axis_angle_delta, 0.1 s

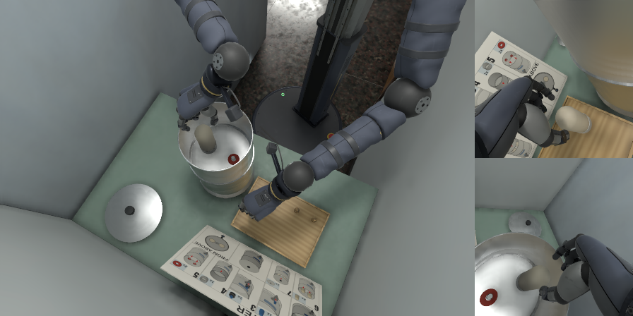R 573 54 342, 0 0 -100, 88 -48 0, 35, tips 15 12 125, 15 81 125, 6 44 74, -10 40 66, -21 39 59. L 582 279 150, 0 0 -100, -95 30 0, 41, tips 15 -9 125, 15 -85 125, 6 -44 74, -10 -41 66, -21 -39 60. Base. Camera 690 396 995, -18 -30 -94, -75 66 -6

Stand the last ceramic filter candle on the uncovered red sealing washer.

right position: 0.0 0.0 0.0; thumb: 0.0 0.0 0.0; index: 0.0 0.0 0.0; middle: 0.0 0.0 0.0; ring: 0.0 0.0 0.0; little: 0.0 0.0 0.0
left position: 0.0 0.0 -0.4; thumb: 0.0 0.0 0.0; index: 0.0 0.0 0.0; middle: 0.0 0.0 0.0; ring: 0.0 0.0 0.0; little: 0.0 0.0 0.0
base: 0.0 0.0 0.0
